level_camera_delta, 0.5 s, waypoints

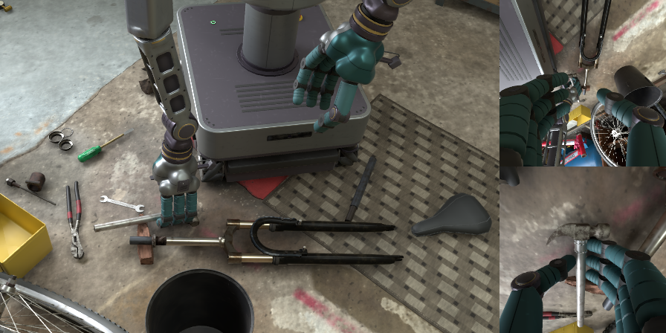R -147 1364 958, -10 99 -14, 39 -9 -91, 19, tips 0 -29 232, 37 19 235, 0 18 235, -37 18 234. L 223 888 936, -29 96 -6, 15 -2 -99, 59, tips 0 45 232, 37 -41 234, 0 -42 235, -37 -41 234. Camera 1402, 5 76 65, 100 -7 0

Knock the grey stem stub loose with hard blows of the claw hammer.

R500500500500500500508t500497500i500503500m500504500r500502500 L500500500500500500501t500501500i500500500m500500500r500500500
